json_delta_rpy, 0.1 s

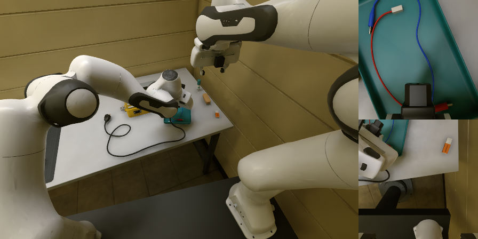R 485 -297 1155, 0 0 -100, 0 -100 0, 80. L 600 -159 881, 31 -17 -94, -61 -79 -6, 27. Camera -87 -17 1514, 66 -15 -74, -22 -98 0

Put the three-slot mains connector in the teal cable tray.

{"right": {"position": {"x": 0.0, "y": 0.1, "z": 0.0}}, "left": {"position": {"x": 8.2, "y": -14.9, "z": 0.4}, "rotation": {"roll": 0.7, "pitch": 0.6, "yaw": -3.9}, "grip": 0.00}}
